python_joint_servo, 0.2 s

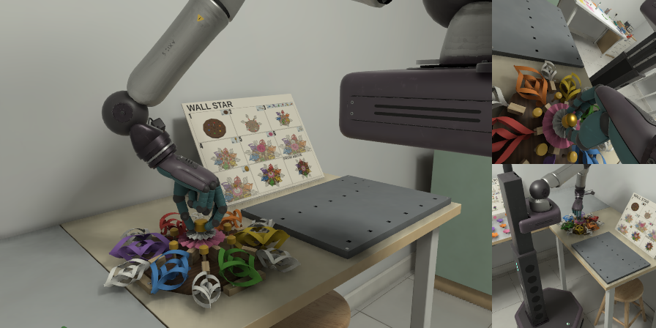R joints -12 75 35 79 138 -79 13, 418 200 63, 0 0 -100, -66 -75 0, 20, tips 11 29 124, 24 66 126, 6 62 125, -11 43 56, -22 41 51. Torso joints 836. Base. Camera -164 572 339, 75 -62 -24, -65 -76 -3
arm.servo_j([-0.216, 1.309, 0.609, 1.383, 2.404, -1.377, 0.229])
arm.gripper.move(0.020)
arm.move_thumb(0.011, 0.029, 0.124)
arm.move_index(0.024, 0.066, 0.126)
arm.move_middle(0.006, 0.062, 0.125)
arm.move_ring(-0.011, 0.043, 0.056)
arm.move_little(-0.022, 0.041, 0.051)
torso.move(0.836)
base.move(0.000, 0.000, 0.000)

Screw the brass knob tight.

arm.servo_j([-0.215, 1.308, 0.609, 1.383, 2.401, -1.375, 0.226])
arm.gripper.move(0.047)
arm.move_thumb(0.014, 0.015, 0.124)
arm.move_index(0.024, 0.079, 0.125)
arm.move_middle(0.006, 0.080, 0.125)
arm.move_ring(-0.011, 0.042, 0.059)
arm.move_little(-0.022, 0.041, 0.054)
